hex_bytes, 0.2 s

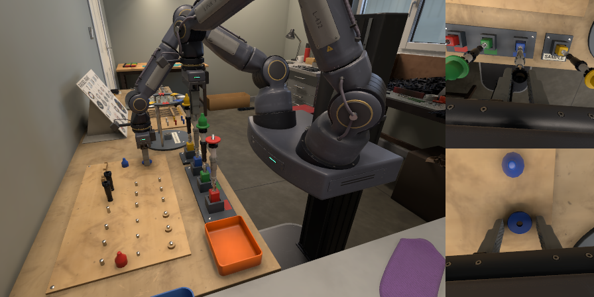R -293 449 803, 0 100 0, -32 0 95, 48. L -88 228 727, 0 100 0, -32 0 95, 23. Base. Camera 1230, 0 45 89, 100 0 0

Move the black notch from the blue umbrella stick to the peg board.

7FD8017658008008008FD89776B747800800800D48800800800
